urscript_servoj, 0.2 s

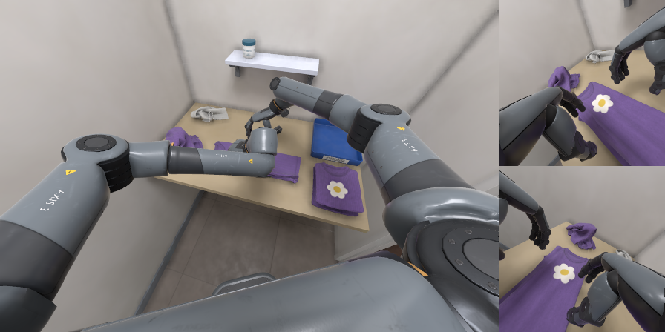R joints 70 44 -71 52 123 -62 -49, 683 -173 110, -18 10 -98, 46 89 1, 60, tips 17 9 123, 27 85 125, 6 85 124, -16 85 121. L joints 80 18 -91 93 47 -94 143, 558 -90 117, 13 -13 -98, -72 -69 0, 60, tips 17 -9 123, 27 -85 125, 6 -85 125, -16 -85 121. Torso joints 683. Base. Head -12 52. Camera 124 -16 631, 60 -13 -79, -21 -98 0
servoj([1.2298, 0.7596, -1.2403, 0.9130, 2.1386, -1.0742, -0.8592]) # right
rq_move(96) # right
set_thumb([0.017, 0.009, 0.123]) # right
set_index([0.027, 0.085, 0.125]) # right
set_middle([0.006, 0.085, 0.124]) # right
set_ring([-0.016, 0.085, 0.121]) # right
servoj([1.3891, 0.3202, -1.5893, 1.6186, 0.8228, -1.6414, 2.5014]) # left
rq_move(96) # left
set_thumb([0.017, -0.009, 0.123]) # left
set_index([0.027, -0.085, 0.125]) # left
set_middle([0.006, -0.085, 0.125]) # left
set_ring([-0.016, -0.085, 0.121]) # left
set_torso([0.683])
set_base([0.000, 0.000, 0.0000])
set_head([-0.2082, 0.9078])

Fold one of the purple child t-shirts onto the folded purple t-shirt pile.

servoj([1.2217, 0.7429, -1.2370, 0.8883, 2.1364, -1.0739, -0.8745]) # right
set_thumb([0.017, 0.008, 0.123]) # right
servoj([1.3890, 0.2101, -1.5907, 1.4852, 0.8663, -1.6827, 2.6027]) # left
set_thumb([0.017, -0.008, 0.123]) # left
set_torso([0.684])
set_base([0.000, 0.000, 0.0001])
set_head([-0.2111, 0.9075])
